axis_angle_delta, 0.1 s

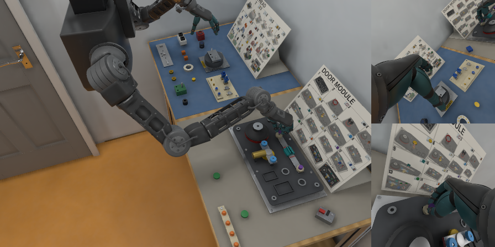R 662 -265 82, 3 -2 -100, 94 -34 4, 8, tips 15 34 124, 24 57 125, 6 57 125, -10 42 56. L 417 252 254, 0 -1 -100, -98 20 0, 96, tips 15 12 123, 21 -106 124, 4 -106 125, -13 -107 122. Base. Camera 264 -1008 1097, 0 64 -77, 99 -10 -8

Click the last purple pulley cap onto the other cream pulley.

right position: -0.1 0.0 -0.3; rotation: 0.23 0.97 -0.05 0.2; gripper: 0.0; thumb: 0.0 1.1 -0.3; index: -0.1 -0.5 -0.2; middle: 0.0 -0.4 -0.2; ring: 0.0 0.0 0.0
left position: 0.0 0.0 0.0
base: 0.0 0.0 0.0
